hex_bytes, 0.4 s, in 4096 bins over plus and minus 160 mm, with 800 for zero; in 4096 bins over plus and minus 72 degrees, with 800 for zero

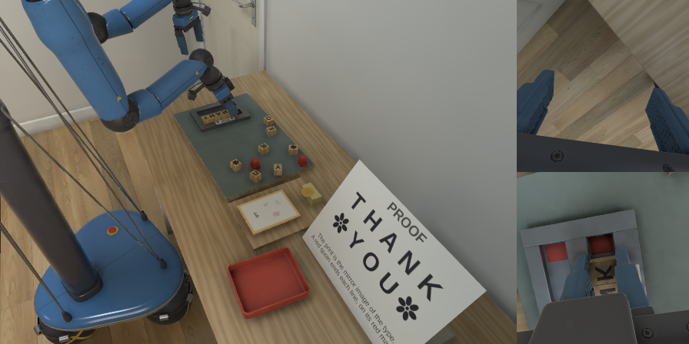R -93 769 1103, 36 91 18, 44 0 -90, 27. L -252 658 1365, 9 100 3, -44 7 -89, 94. Camera 817, 0 70 72, 100 0 0

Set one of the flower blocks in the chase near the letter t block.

7FE7FC7E88008008009C37FF800800800800800000
